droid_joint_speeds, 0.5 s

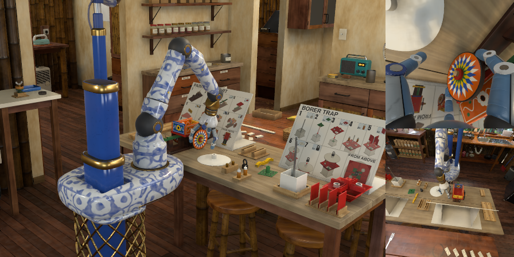R joints -2 25 1 116 23 41 -105, 467 88 56, 0 27 -96, 0 96 27, 108, tips 0 -59 148, 57 30 147, -57 29 147. Torso joints 492. Base. Camera -1076 -1417 751, 67 69 -28, 72 -70 1

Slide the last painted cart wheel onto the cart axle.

[-0.04, 0.00, 0.01, -0.01, 0.00, -0.01, 0.05, 0.34, 0.000, 0.000, 0.000, 0.000, 0.000, 0.000, 0.000, 0.000, 0.000, 0.000, 0.000, 0.000, 0.000]
